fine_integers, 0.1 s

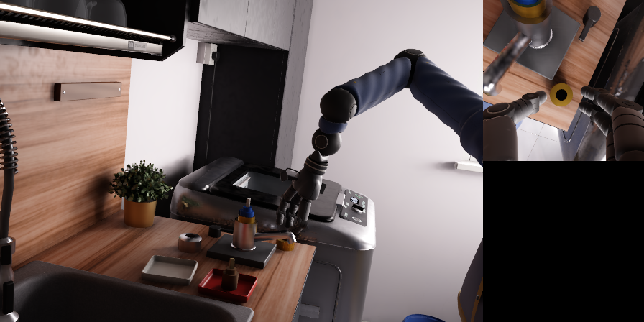R 582 -359 62, 27 -6 -96, 39 -91 17, 60, tips 0 -42 176, 15 40 178, -15 40 178. Camera 400 975 490, 24 -95 -19, -96 -26 11
58186,-35936,6221,29287,6329,3813,5981,0,-4194,17646,1517,4031,17774,-1517,4044,17813

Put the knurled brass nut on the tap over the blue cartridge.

58247,-35938,6037,29351,6339,3626,5957,0,-4210,17645,1517,4040,17768,-1517,4054,17807
